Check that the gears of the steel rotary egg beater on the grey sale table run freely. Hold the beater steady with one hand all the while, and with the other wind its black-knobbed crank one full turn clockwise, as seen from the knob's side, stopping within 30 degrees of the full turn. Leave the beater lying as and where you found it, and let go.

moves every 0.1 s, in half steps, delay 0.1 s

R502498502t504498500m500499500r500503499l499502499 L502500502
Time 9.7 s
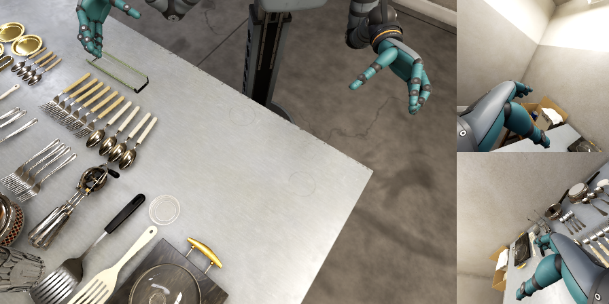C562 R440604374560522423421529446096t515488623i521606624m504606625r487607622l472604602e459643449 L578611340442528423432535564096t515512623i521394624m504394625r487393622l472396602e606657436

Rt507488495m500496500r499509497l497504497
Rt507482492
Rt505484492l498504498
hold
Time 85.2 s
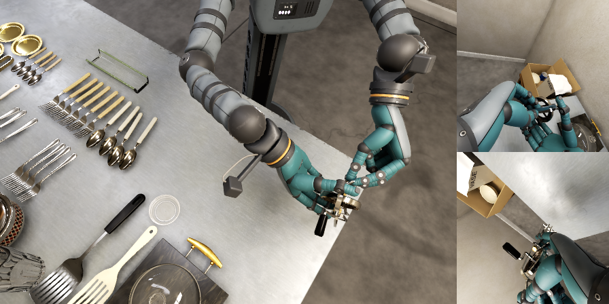C562 R550621286587495452508600504096t511484620i523620617m504606625r488603622l466617593e483621367 L556615296433553448428472564000t513459624i525451624m505447624r489458556l478458551e607620380

hold
hold
Rt508496499m500500501r500499500
Rt512490497m500500501r501500500 Lt511473487i496514493
Rt513489496m500499500r500499500
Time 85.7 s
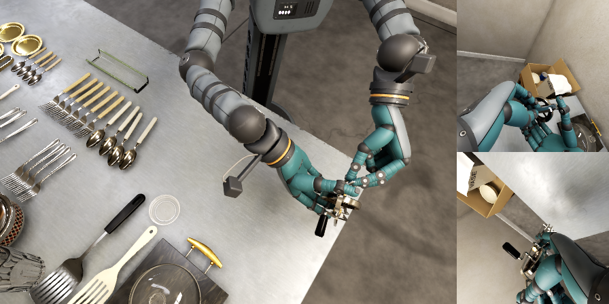C562 R550621287587495452507600504096t516482620i523620617m504606625r488603622l466617593e483621367 L556615296433553448429472564000t513459623i523450625m505447624r489458556l478458551e607620380

Rt506493497r499500500
Rt496499500 Li497516492
Rt493503502m500499500
Rt493503502
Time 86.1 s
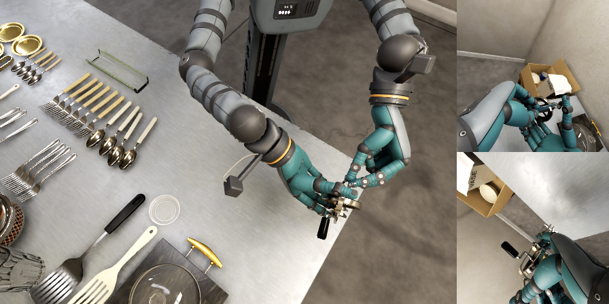C562 R551621287587495452507600504096t521474617i523620617m504607624r488604622l466617593e483621367 L556615296433553448428472564000t514459624i524450625m505447624r489458556l478458551e607620380

Lt509472486i494513493m500509496
Rt498501500
hold
hold
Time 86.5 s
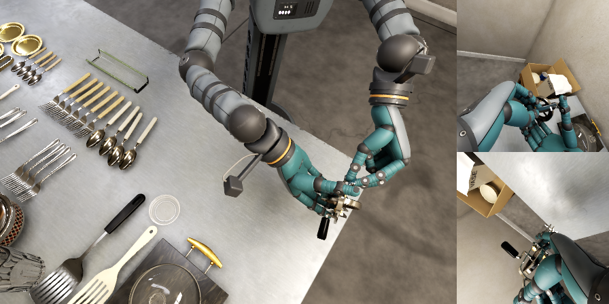C562 R550621287587495452507600504096t516477618i523620617m504607624r488604622l466617593e483621367 L556615296433553448428472564000t515459624i527451624m505447624r489458556l478458551e607620380

R503498506496502500500e496500502
R503498508492504501500e490502503
R501498508492506501500
R503500508494506501500
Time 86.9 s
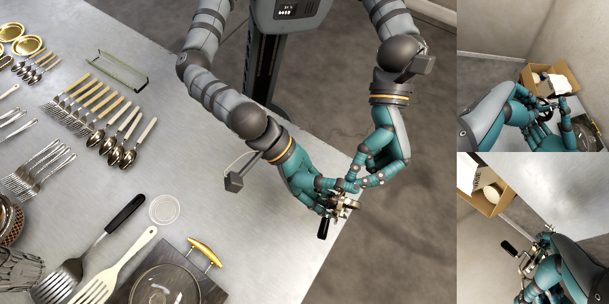C562 R550621287586494450507600499096t516477618i523620617m503607624r488604622l466617593e480622368 L556615296433553448428472564000t514459624i527451624m505447624r489458556l478458551e607620380

R503500508
hold
Lt510472486i492514493
hold
R502498504498500500500t500501501m501501501r500501500
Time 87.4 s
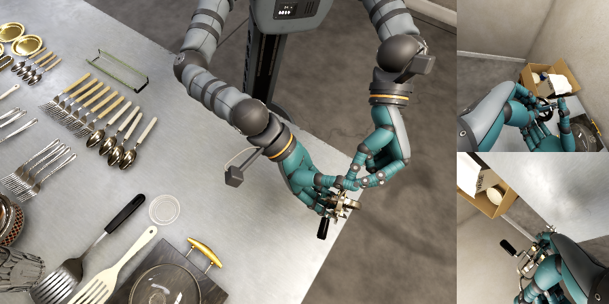C562 R551621288585493449506600498096t516477618i523620617m503607624r488603622l466617593e479623369 L556615296433553448428472564000t515459624i527451624m505447624r489458556l478458551e607620380

Rt499510504
R502500504500500500500t498515504
Rt497518504m500488501r499491501 Lt510471485i492515492
Rt495517503m500485501
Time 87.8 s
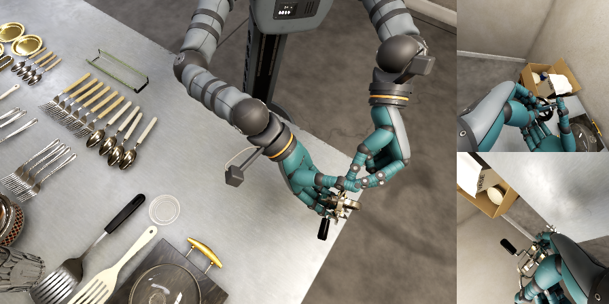C562 R551621288586493449506600497096t516484621i523620617m504609625r488605622l466617593e479623369 L556616296433553448428471564000t515459624i527451624m505447624r489458556l478458551e607620380

Rt492513502
R500498504t490514503m501487502
Rt490515503r500494501
Rt491517503m501489501
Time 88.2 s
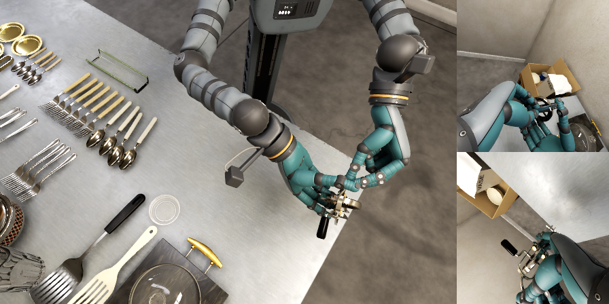C562 R551621287585493449506600498096t513483620i523620617m503606625r488602622l466617593e479623368 L556615296433553448428472564000t514459624i522450625m505447624r489458556l478458551e607620380

Rt493518504
hold
hold
Lt506485495i499508497m500505498
Lt499500500i500501500m500501500
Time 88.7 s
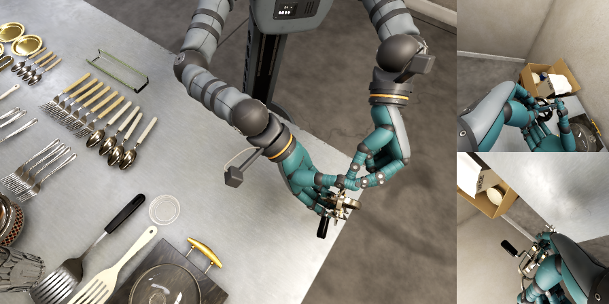C562 R550621287585493448506600498096t511483620i523620617m503606625r488602622l466617593e479623368 L556615296433553448429472564000t513459624i522450625m505447624r489458556l478458551e607620380

Lt500501500i500499500m500499500
Lt501501500i500498500m500498500
Lt502501500i500497500m500498500
Lt502501500i500497500m500498500
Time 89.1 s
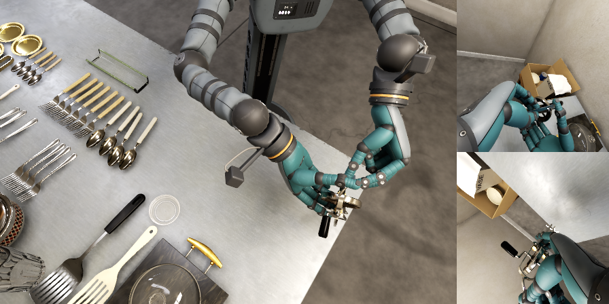C562 R551621288586493449506600498096t508484620i523620617m503607625r488603621l466617593e479623368 L556615296433553448429472564001t512462624i522448625m505444625r489458556l478458551e607620380

Lt502508499i500490500m500491500r500500503l500501501
Lt502514499i501487500m501488500r500501504l501502505
Lt502512500i501488501r501503504l500501504
Lt501506501r500501505l500501503
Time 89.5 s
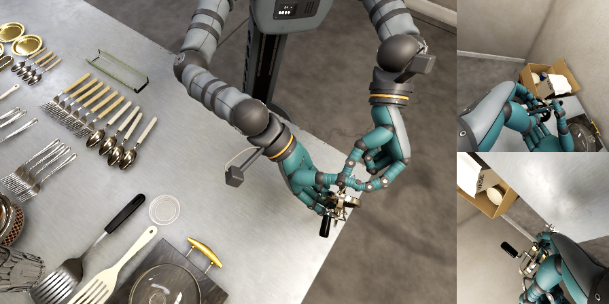C562 R551621288586493449506600497096t507484620i523620617m503607625r488604621l466617593e479623369 L556615296433553448429472564021t515472624i522437625m505435625r490458559l478460554e607620380

Li501497500l500500502
Lr500500504
Lr500500502l501500502
Lr500500502
Lr500500502l500500502
